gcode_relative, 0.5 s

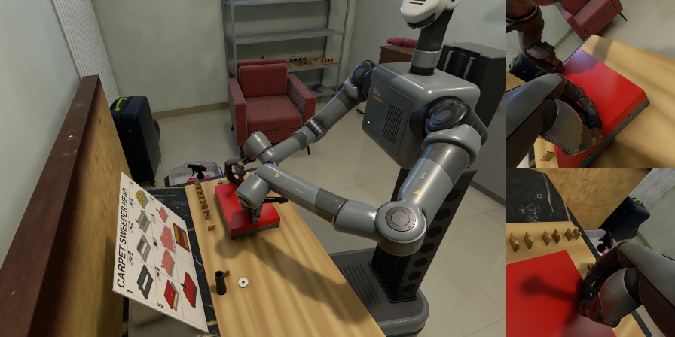R 595 -156 76, 0 0 -100, 65 -76 0, 20, tips 16 30 123, 25 64 123, 6 68 124, -14 43 56. L 552 66 76, 1 0 -100, 0 100 0, 14, tips 18 -34 123, 25 -66 124, 6 -61 124, -14 -43 56. Base. Camera 633 766 748, -10 -82 -56, -99 13 -3

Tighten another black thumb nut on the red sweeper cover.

T1 G91 G1 X-0.8 Y-0.9 Z0.2 A0.2 B-0.1 C37.2 S24.7
T1 M100 (thumb) 0.9 -3.2 0.5
T1 M100 (index) 0.3 1.8 1.1
T1 M100 (middle) 0.0 -0.3 1.1
T1 M100 (ring) -0.1 -2.7 6.4
T2 G91 G1 X0.0 Y0.0 Z0.0 A0.0 B0.0 C0.0 S0.0
